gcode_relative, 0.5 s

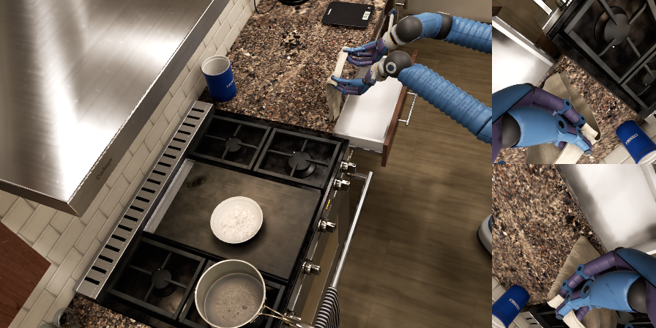R 758 -626 1147, 84 -54 -6, -8 -1 -100, 0, tips 14 36 144, 25 46 143, 6 48 144, -10 43 138. L 863 -523 1142, 66 -75 -5, 3 -3 100, 0, tips 14 -36 143, 25 -48 143, 6 -49 143, -11 -43 138. Camera 1418 565 2310, -9 -61 -79, -92 36 -17

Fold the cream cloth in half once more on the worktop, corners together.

T1 G91 G1 X-26.0 Y27.8 Z9.2 A2.1 B2.3 C-0.1 S0.0
T2 G91 G1 X-27.5 Y27.2 Z10.0 A2.2 B2.3 C0.3 S0.6
